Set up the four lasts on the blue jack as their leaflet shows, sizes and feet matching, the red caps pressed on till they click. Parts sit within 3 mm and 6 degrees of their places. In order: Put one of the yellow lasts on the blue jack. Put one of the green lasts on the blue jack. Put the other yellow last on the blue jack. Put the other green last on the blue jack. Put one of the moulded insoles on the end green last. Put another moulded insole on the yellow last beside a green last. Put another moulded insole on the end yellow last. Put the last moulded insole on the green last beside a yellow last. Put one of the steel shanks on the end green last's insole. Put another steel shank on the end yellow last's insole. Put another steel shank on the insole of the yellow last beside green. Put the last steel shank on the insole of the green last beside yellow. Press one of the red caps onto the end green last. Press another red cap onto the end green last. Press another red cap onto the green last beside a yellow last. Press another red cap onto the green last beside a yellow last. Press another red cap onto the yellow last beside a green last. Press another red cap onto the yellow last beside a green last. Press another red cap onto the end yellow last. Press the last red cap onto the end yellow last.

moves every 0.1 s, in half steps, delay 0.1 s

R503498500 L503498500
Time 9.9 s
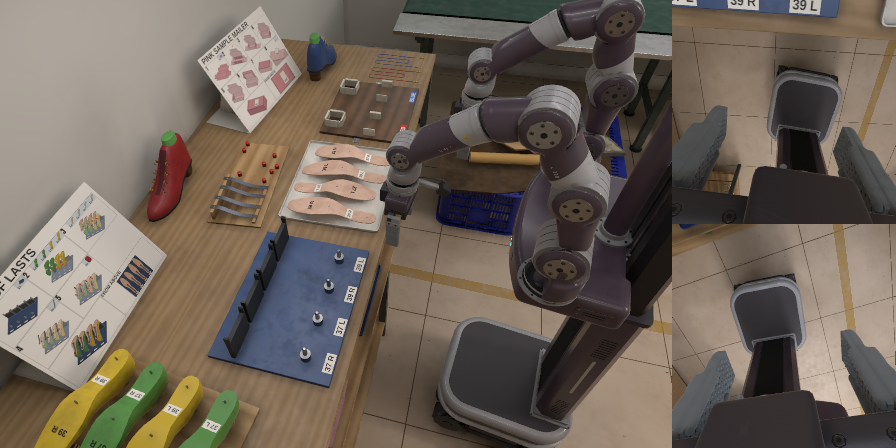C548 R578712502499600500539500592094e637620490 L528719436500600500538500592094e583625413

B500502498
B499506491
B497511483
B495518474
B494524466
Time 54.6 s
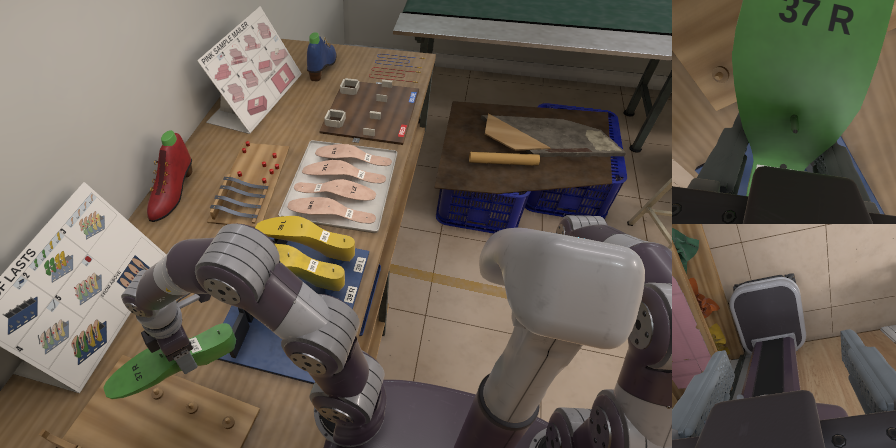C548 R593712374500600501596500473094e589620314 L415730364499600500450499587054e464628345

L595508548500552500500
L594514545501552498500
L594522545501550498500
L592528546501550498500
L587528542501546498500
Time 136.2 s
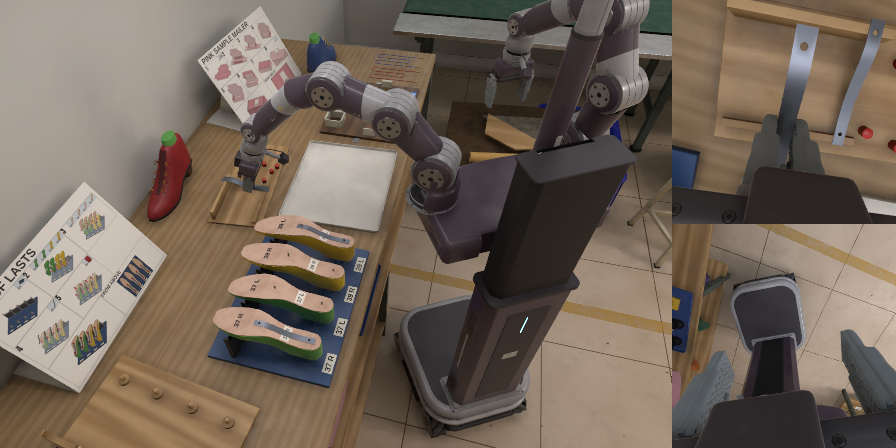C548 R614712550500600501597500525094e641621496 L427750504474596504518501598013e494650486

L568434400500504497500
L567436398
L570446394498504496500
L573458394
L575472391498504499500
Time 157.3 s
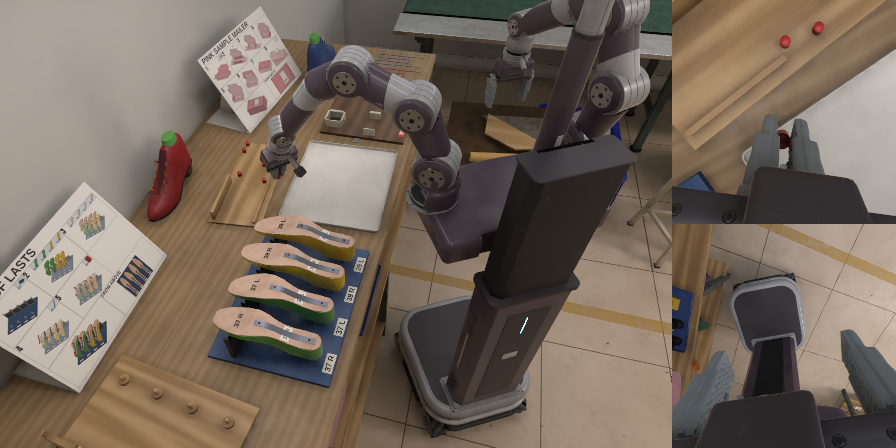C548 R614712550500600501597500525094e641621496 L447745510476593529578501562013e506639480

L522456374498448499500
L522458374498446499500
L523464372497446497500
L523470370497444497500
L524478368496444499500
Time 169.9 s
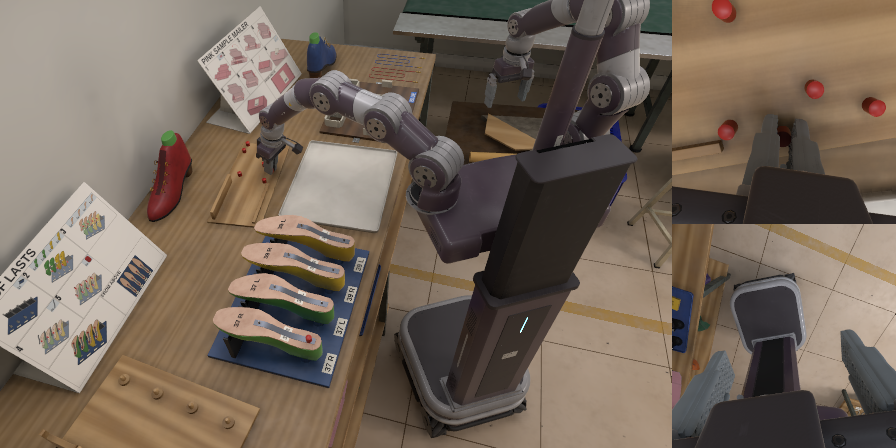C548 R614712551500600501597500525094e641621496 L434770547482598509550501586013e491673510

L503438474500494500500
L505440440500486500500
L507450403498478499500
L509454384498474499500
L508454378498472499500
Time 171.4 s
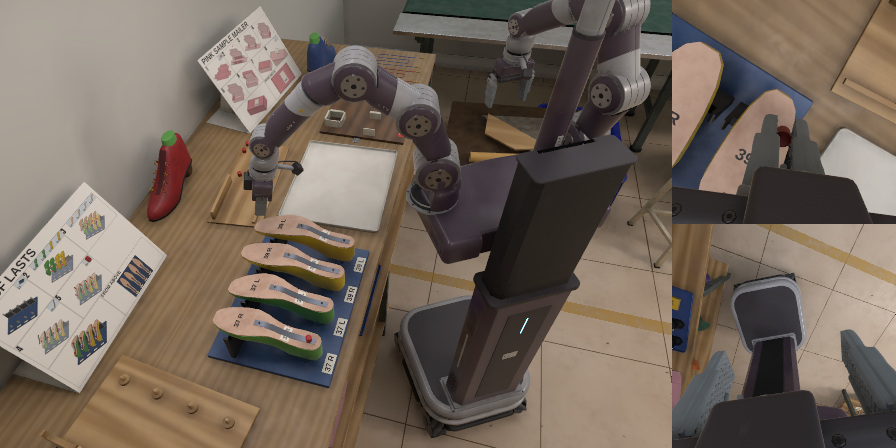C548 R614712550500600501597500525094e641621496 L440736466480598497487501599013e505635469

L511488368498468499500
L510488369498468499500
L510488369497468500500
L510490369497468500500
L510492369497470500500
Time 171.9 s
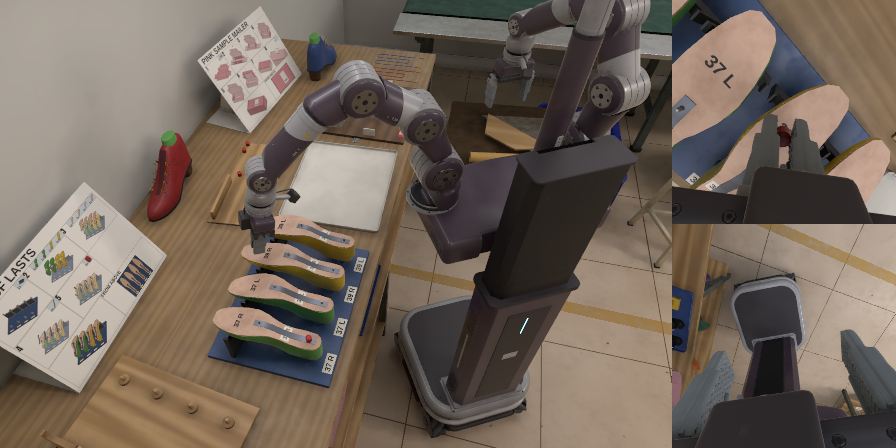C548 R614712550500600501597500525094e641621496 L443734428482598491457501590013e506635451

L510494369497470500500
L511500372497470500500
L510506379497470500500
L507508395497474500500
L507508415497480500500
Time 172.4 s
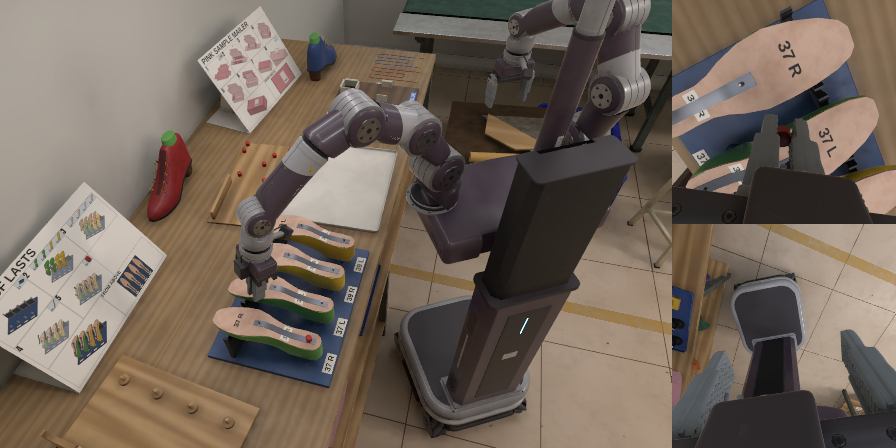C548 R614712550500600501597500525094e641621496 L446734398486598486437501577013e505640439

L506506438499486502500
L504502460499490502500
L502500481
hold
hold
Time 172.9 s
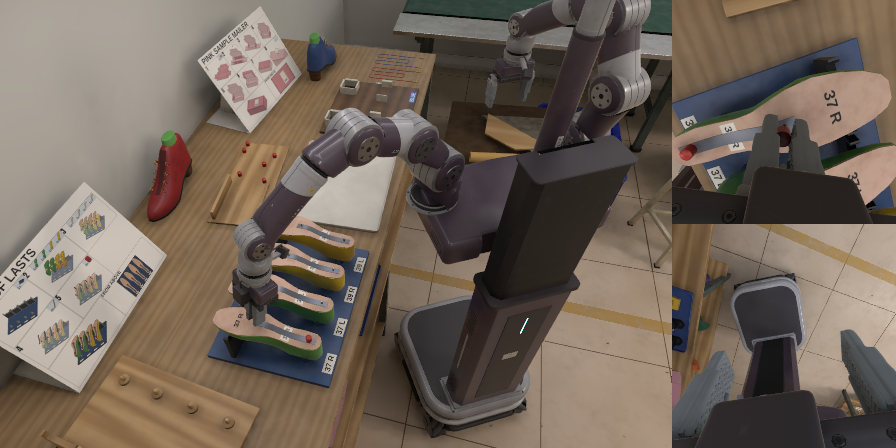C548 R614712550500600501597500525094e641621496 L447736386487598485429502571013e504645432

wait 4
L502498504
hold
hold
hold
L502502501
L500508503
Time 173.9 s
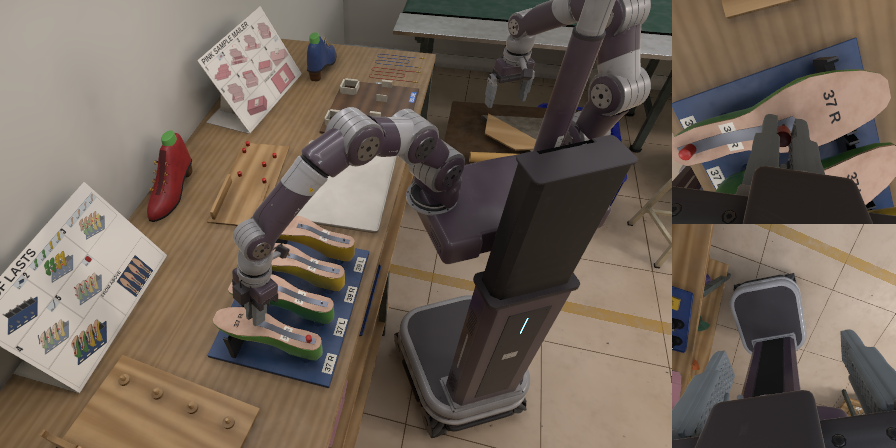C548 R614712550500600501597500525094e641621496 L447736387487598485429502571013e504645432

L500510503
L500508503
L502504504
hold
hold
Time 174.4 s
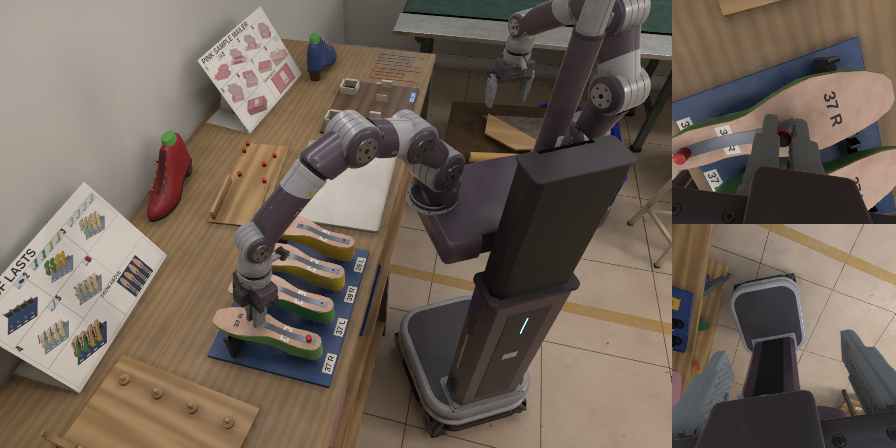C548 R614712550500600501597500525094e641621496 L447738387487598485429502571013e503646432

hold
L502502501
L502508501
L502510501
L502508501
L503504500
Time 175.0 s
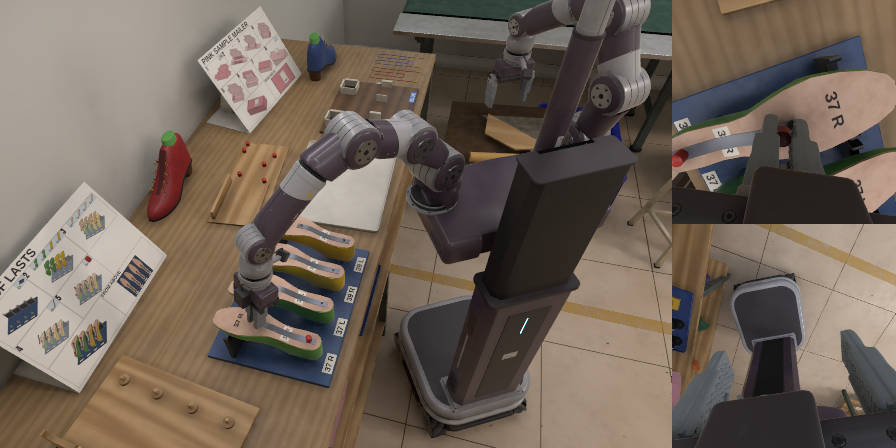C548 R614712550500600501597500525094e641621496 L447740387487598485429502571013e502647431

hold
L502498501
hold
L502500501
L502504501
L500510500
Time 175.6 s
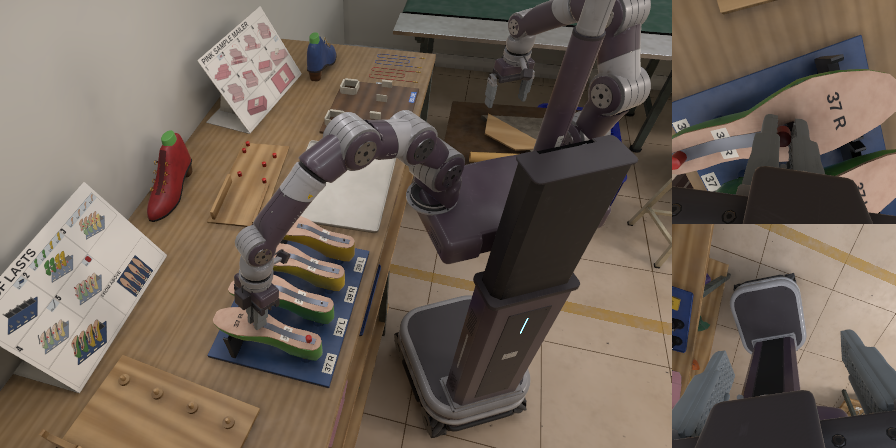C548 R614712550500600501597500525094e641621496 L447741387487598485429502571013e502648431

L501514498
L501520498
L501520498
hold
L503514500
L503508500
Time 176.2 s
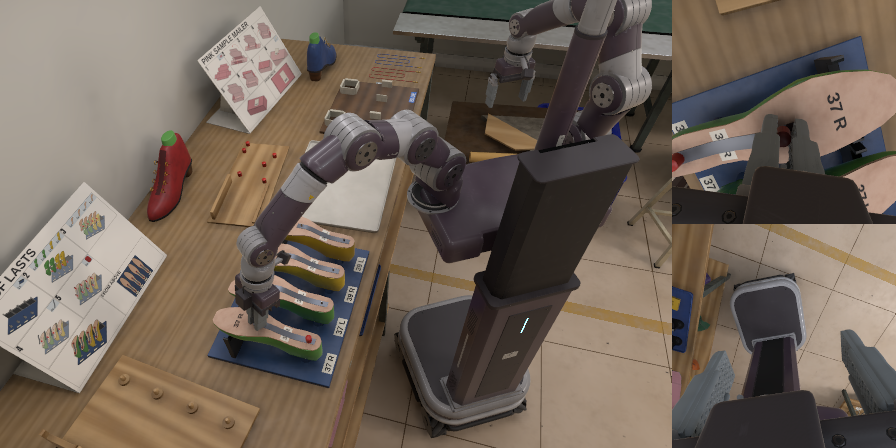C548 R615712551499600501597500525094e641621496 L447741387486598484429501571013e502648431

L501502498
L501496498
hold
L502494501
hold
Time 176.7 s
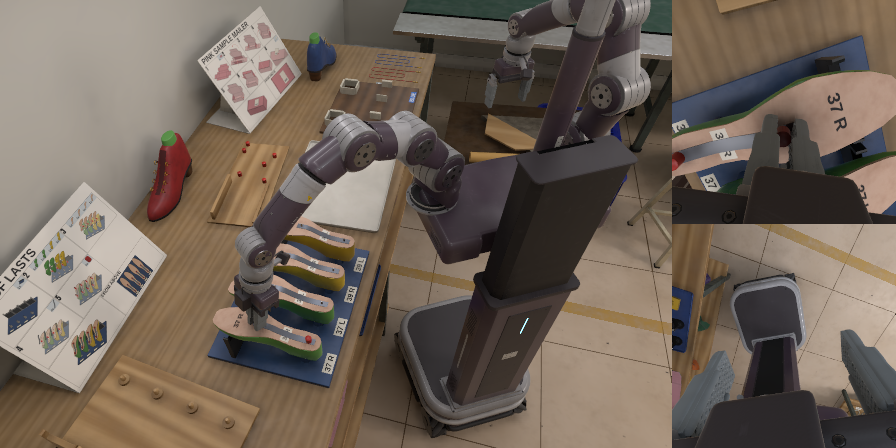C548 R614712550500600501597500525094e641621496 L447741387487598485429501571013e502648431

hold
hold
L503498500
L503502500
hold
hold
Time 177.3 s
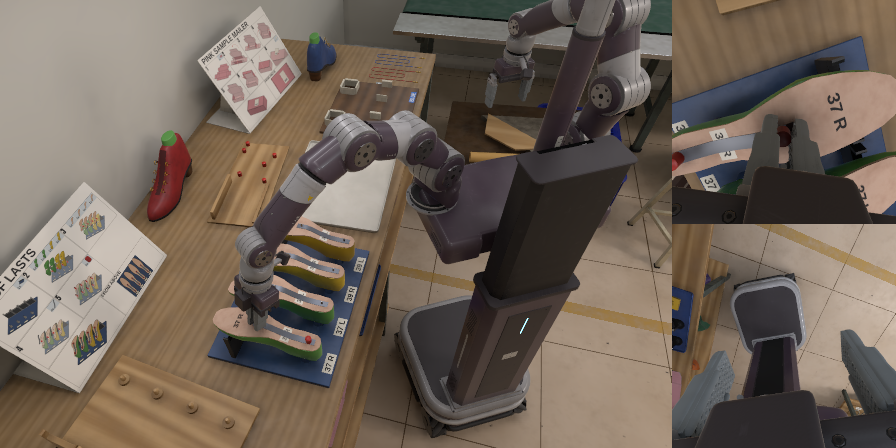C548 R614712550500600501597500525094e641621496 L447741387486598485429501571013e502648431

hold
L502502501498500499533
hold
hold
hold
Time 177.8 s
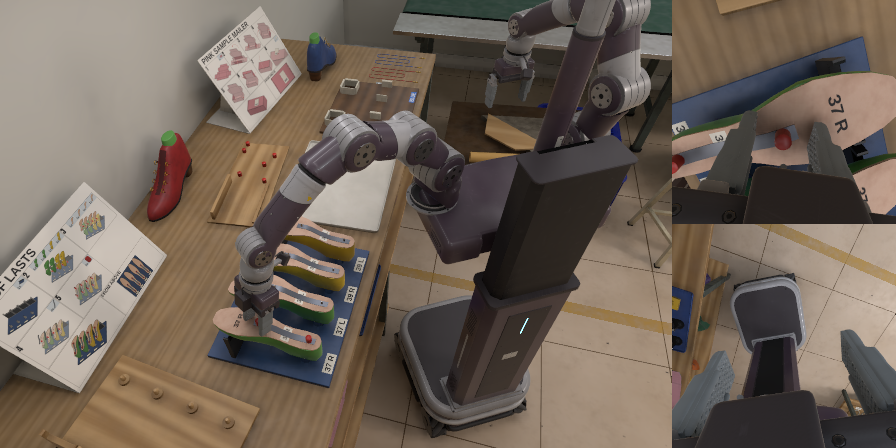C548 R614712550500600501597500525094e641621496 L447742387487598484429502571046e502648431

L503490503
L502478504
L500464516500504500500
L498456537500510500500
L496462569500520500500
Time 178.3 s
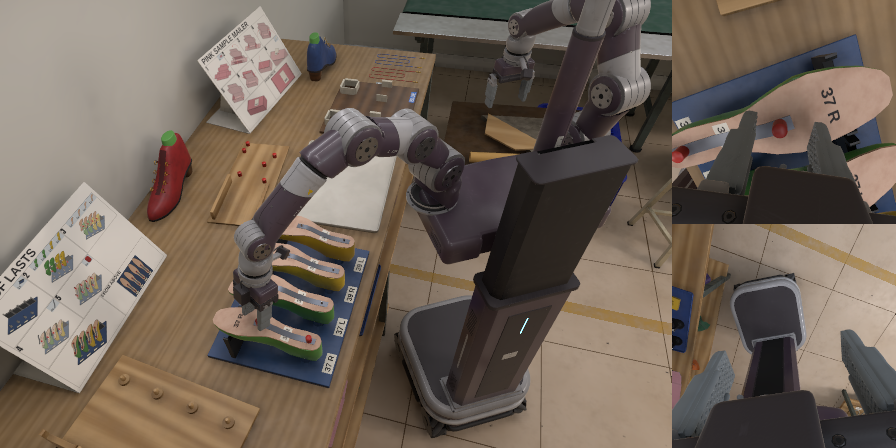C548 R614712550500600501597500525094e641621496 L446736390486598484432502573046e504644434

L492482599501530498500
L489496619503536500500
L487502628502538501500
L487502631500538500500
L489504632501538498500
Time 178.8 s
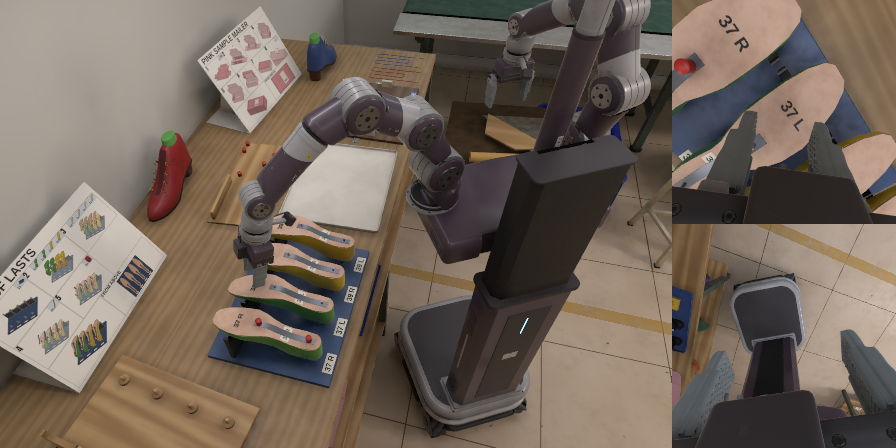C548 R614712550500600501597500525094e641621496 L442734420482598489458502591046e506637448

L489506632503540500500
L489508632503540500500
L490510631503540500500
L490510631503540500500
L490508631503540500500
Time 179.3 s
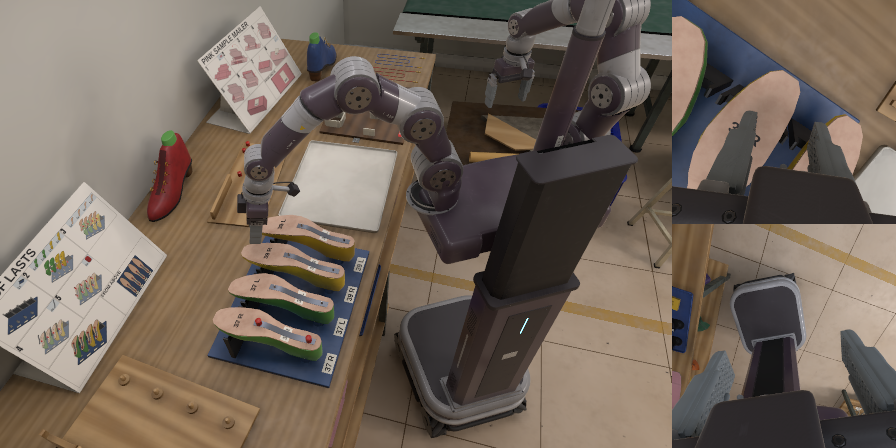C548 R614712550500600501597500525094e641621496 L438736455480598497493502600046e504636462

L489508632503540500500
L489512632503540500500
L490518631503538500500
L489526628503538500500
L490538623502538501500
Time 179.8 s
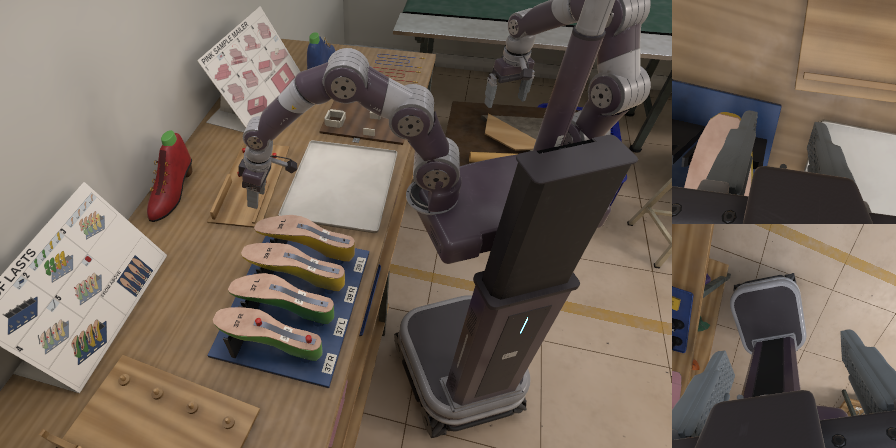C548 R614712550500600501597500525094e641621496 L435740486481598503525502597046e501639474

L492546622503538503500
L492550622504536501500
L493552617503536500500
L492552615502534501500
L494546603503532503500
